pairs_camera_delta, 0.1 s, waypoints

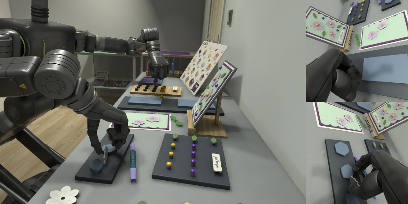R -112 108 547, -3 95 33, 74 -20 64, 32, tips 15 23 125, 23 70 126, 6 70 126, -10 40 66, -21 39 60. L 11 -85 968, -2 95 32, -42 -30 86, 0, tips 21 -44 80, 17 -48 124, 7 -44 74, -10 -40 66, -22 -39 60. Base. Camera 325, 3 -95 -32

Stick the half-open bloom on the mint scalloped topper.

R: position x=+2 y=+1 z=-4 rotation rx=-0.6 ry=+9.0 rz=+2.9 thumb thumb_x=+0 thumb_y=+0 thumb_z=+0 index index_x=+0 index_y=+0 index_z=+0 middle middle_x=+0 middle_y=+0 middle_z=+0 ring ring_x=+0 ring_y=+0 ring_z=+0 little little_x=+0 little_y=+0 little_z=+0 | L: position x=+0 y=+0 z=+0 rotation rx=-0.8 ry=+0.1 rz=-0.3 thumb thumb_x=+0 thumb_y=+0 thumb_z=+0 index index_x=+0 index_y=+1 index_z=+0 middle middle_x=+0 middle_y=+0 middle_z=+0 ring ring_x=+0 ring_y=+1 ring_z=+1 little little_x=+0 little_y=+0 little_z=+0 | base forward=+0 left=+0 turn_left=+0.0
